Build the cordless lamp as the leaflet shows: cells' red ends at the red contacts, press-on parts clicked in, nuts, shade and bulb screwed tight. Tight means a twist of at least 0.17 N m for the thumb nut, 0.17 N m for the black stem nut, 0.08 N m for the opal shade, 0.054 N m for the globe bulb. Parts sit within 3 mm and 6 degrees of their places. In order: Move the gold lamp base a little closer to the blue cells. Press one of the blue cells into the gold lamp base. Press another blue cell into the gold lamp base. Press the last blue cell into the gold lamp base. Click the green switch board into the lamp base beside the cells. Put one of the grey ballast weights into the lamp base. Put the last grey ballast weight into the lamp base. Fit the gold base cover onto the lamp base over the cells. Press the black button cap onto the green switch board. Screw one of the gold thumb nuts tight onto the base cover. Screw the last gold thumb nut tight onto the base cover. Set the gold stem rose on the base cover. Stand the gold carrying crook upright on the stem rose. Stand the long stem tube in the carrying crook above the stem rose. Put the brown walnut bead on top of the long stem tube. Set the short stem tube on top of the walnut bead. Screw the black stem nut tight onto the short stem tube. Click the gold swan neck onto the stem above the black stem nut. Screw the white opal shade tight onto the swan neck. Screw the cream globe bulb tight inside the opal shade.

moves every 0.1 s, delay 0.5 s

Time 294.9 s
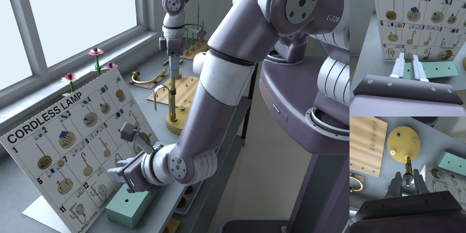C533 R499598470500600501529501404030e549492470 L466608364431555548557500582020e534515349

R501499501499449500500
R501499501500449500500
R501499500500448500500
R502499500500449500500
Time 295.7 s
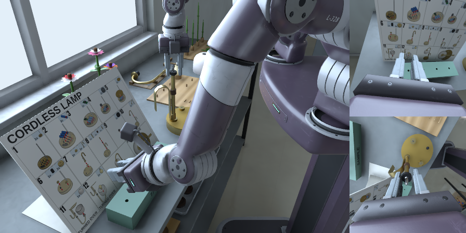C533 R499598470500600501598500519030e549492470 L466608364431555548557500582020e534515349

R502500502500515500500
R502499502499532500500
R502500502500539500500
R502500502500541500500
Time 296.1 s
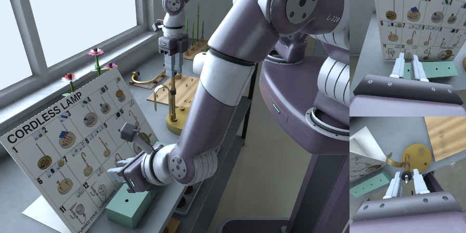C533 R499598470500600501558499582024e549492470 L467608364431555548557500582020e534515349

R503500501500541500500
R503500501500541500500
R503500502500547501500
R504501502500553501500
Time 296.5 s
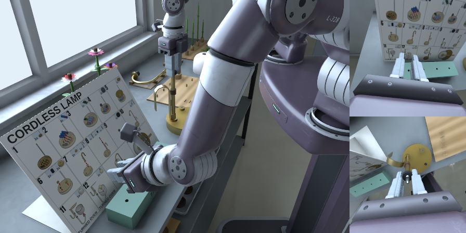C533 R499598469500600501574499567023e549492470 L466609364431555548557500582020e534515349

R504501501500556500500
R504502501500556500500
R504502501500556500500
R504503501500556499500
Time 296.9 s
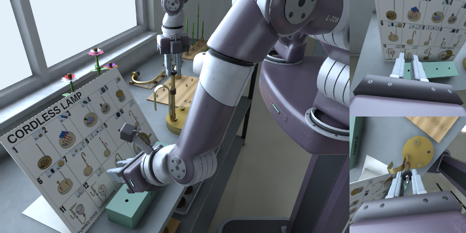C533 R498598469500600500599500512023e549492470 L466609364431555548557500582020e534514349

R505503501500556499500
R505503501500557500500
R505503501500557500500
R506504500500556499500
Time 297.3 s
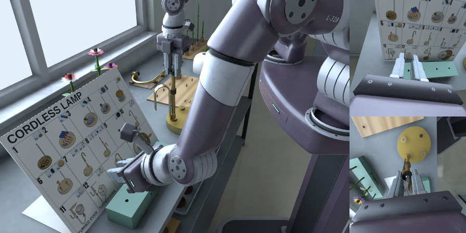C533 R498598470499600500576501435023e549492470 L466609364431555548557500582020e534515349

R506504500500556499500
R506504500500556499500
R506505500500557499500
R506505499500553499500
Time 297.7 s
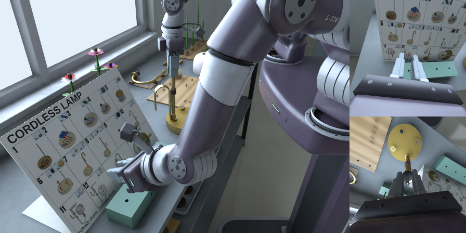C533 R498598470499600500503500400023e549492470 L466609364431555548557500582020e534515349

R506505499500533499500
R505505499499512499500
hold
hold
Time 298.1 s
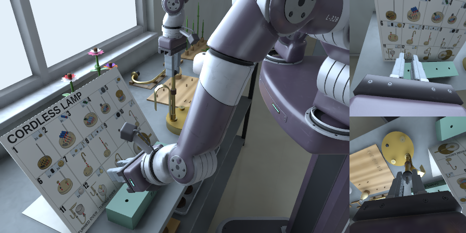C533 R498598470499600501428500430023e549493470 L466608364431555548557500582020e534515349

R506504498500501499510
R506504498500501499508
hold
R501500500
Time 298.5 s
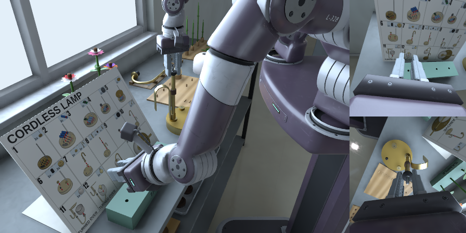C533 R498598470499600501407499463023e549493470 L466608364431555548557500582020e534515349

hold
hold
hold
R501497501
